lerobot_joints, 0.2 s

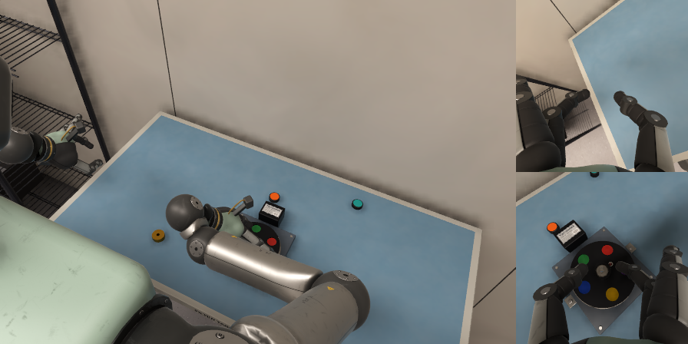R joints 50 19 -97 104 39 -114 173, 508 -80 90, 51 -43 -74, -62 -78 2, 41, tips 0 -31 144, 23 91 139, 0 29 146, -23 91 139. L joints 18 93 -51 129 -16 -33 155, 497 386 163, 69 -5 -72, -45 -81 -38, 36, tips 0 27 145, 23 -102 129, 0 -26 147, -23 -102 129. Torso joints 882. Base. Camera 13 -297 929, 61 26 -75, 43 -90 4
{"right_j1.pos": 50.3, "right_j2.pos": 19.4, "right_j3.pos": -96.6, "right_j4.pos": 103.7, "right_j5.pos": 39.3, "right_j6.pos": -113.6, "right_j7.pos": 173.1, "right_grip.pos": 33, "right_thumb_x.pos": 0.0, "right_thumb_y.pos": -30.6, "right_thumb_z.pos": 144.2, "right_index_x.pos": 23.0, "right_index_y.pos": 90.9, "right_index_z.pos": 138.7, "right_middle_x.pos": 0.0, "right_middle_y.pos": 28.5, "right_middle_z.pos": 146.0, "right_ring_x.pos": -23.0, "right_ring_y.pos": 90.9, "right_ring_z.pos": 138.7, "left_j1.pos": 18.2, "left_j2.pos": 92.9, "left_j3.pos": -50.6, "left_j4.pos": 129.3, "left_j5.pos": -15.8, "left_j6.pos": -32.6, "left_j7.pos": 155.0, "left_grip.pos": 28, "left_thumb_x.pos": 0.0, "left_thumb_y.pos": 27.4, "left_thumb_z.pos": 144.9, "left_index_x.pos": 23.0, "left_index_y.pos": -102.4, "left_index_z.pos": 129.4, "left_middle_x.pos": 0.0, "left_middle_y.pos": -26.0, "left_middle_z.pos": 146.9, "left_ring_x.pos": -23.0, "left_ring_y.pos": -102.2, "left_ring_z.pos": 129.3, "t1.pos": 881.6, "forward.pos": 0.0, "left.pos": 0.0, "turn_left.pos": 0.0}

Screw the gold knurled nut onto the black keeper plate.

{"right_j1.pos": 51.8, "right_j2.pos": 20.0, "right_j3.pos": -95.7, "right_j4.pos": 106.2, "right_j5.pos": 38.9, "right_j6.pos": -115.9, "right_j7.pos": 172.7, "right_grip.pos": 35, "right_thumb_x.pos": 0.0, "right_thumb_y.pos": -31.6, "right_thumb_z.pos": 145.2, "right_index_x.pos": 23.0, "right_index_y.pos": 100.0, "right_index_z.pos": 131.1, "right_middle_x.pos": 0.0, "right_middle_y.pos": 30.0, "right_middle_z.pos": 147.0, "right_ring_x.pos": -23.0, "right_ring_y.pos": 100.0, "right_ring_z.pos": 131.1, "left_j1.pos": 18.1, "left_j2.pos": 92.8, "left_j3.pos": -50.6, "left_j4.pos": 129.5, "left_j5.pos": -15.8, "left_j6.pos": -33.8, "left_j7.pos": 154.6, "left_grip.pos": 28, "left_thumb_x.pos": 0.0, "left_thumb_y.pos": 27.4, "left_thumb_z.pos": 144.9, "left_index_x.pos": 23.0, "left_index_y.pos": -102.5, "left_index_z.pos": 129.7, "left_middle_x.pos": 0.0, "left_middle_y.pos": -25.9, "left_middle_z.pos": 147.0, "left_ring_x.pos": -23.0, "left_ring_y.pos": -102.3, "left_ring_z.pos": 129.2, "t1.pos": 881.5, "forward.pos": 0.0, "left.pos": 0.2, "turn_left.pos": 0.0}
